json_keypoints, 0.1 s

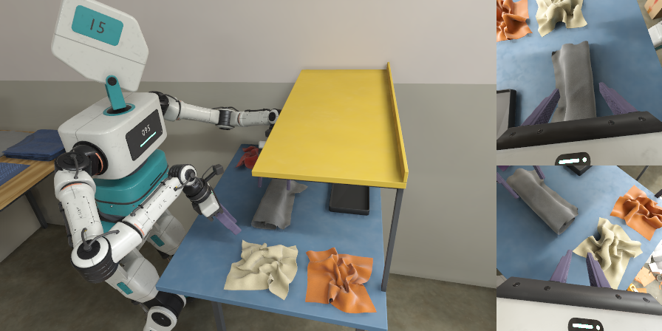R 457 -111 101, 39 27 -88, 57 -82 0, 36. L 524 172 66, 0 -49 -87, -100 0 1, 99. Base. Camera 793 -906 841, -27 81 -52, 96 27 -9
{"right": {"points": [410.2, -144.2, 206.4, 440.8, -88.2, 101.0, 472.9, -134.5, 100.8]}, "left": {"points": [524.5, 230.6, 170.8, 464.4, 171.4, 66.6, 583.9, 171.9, 65.9]}, "base": [0.0, 0.0, 0.000]}

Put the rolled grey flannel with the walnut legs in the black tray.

{"right": {"points": [410.3, -144.3, 206.4, 441.0, -88.3, 101.0, 473.1, -134.5, 100.8]}, "left": {"points": [524.1, 217.4, 174.0, 464.0, 166.2, 65.6, 583.5, 165.6, 65.6]}}
